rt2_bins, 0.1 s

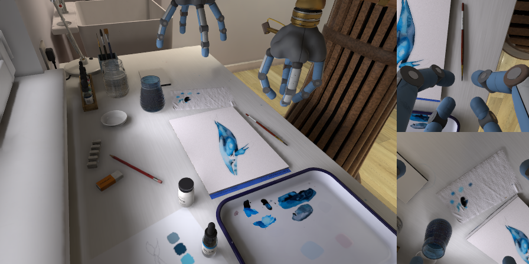R 578 -102 201, 0 0 -100, 0 100 0, 195, tips 0 -110 179, 109 0 179, 0 109 179, -109 0 179. L 429 213 142, 0 0 -100, -55 -83 0, 40, tips 0 30 179, 29 0 179, 0 -29 179, -29 0 179. Camera 853 668 477, -28 -72 -63, -94 35 2

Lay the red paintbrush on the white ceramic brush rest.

0 128 128 128 128 128 128 0 128 128 128 128 128 128 128 128 128 128 128 128 128 128 120 128 128 128 203 128 128 128 128 128 128 128 128 128 128 128 128
